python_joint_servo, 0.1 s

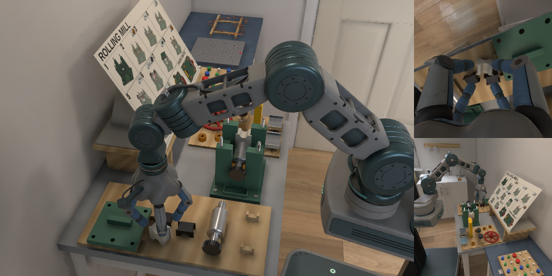R joints -85 66 42 81 -2 58 76, 506 319 78, -3 1 -100, 56 -83 -2, 55, tips 0 -37 157, 37 0 158, 0 37 157, -37 0 157. Torso joints 592. Base. Camera 156 875 849, 30 -71 -63, -92 -39 0
arm.servo_j([-1.477, 1.147, 0.734, 1.410, -0.028, 1.019, 1.325])
arm.gripper.move(0.055)
arm.move_thumb(0.000, -0.037, 0.157)
arm.move_index(0.037, 0.000, 0.158)
arm.move_middle(0.000, 0.037, 0.157)
arm.move_ring(-0.037, 0.000, 0.157)
torso.move(0.592)
base.move(0.000, 0.000, 0.000)

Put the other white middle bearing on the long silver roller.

arm.servo_j([-1.489, 1.153, 0.753, 1.427, -0.006, 0.968, 1.313])
arm.gripper.move(0.054)
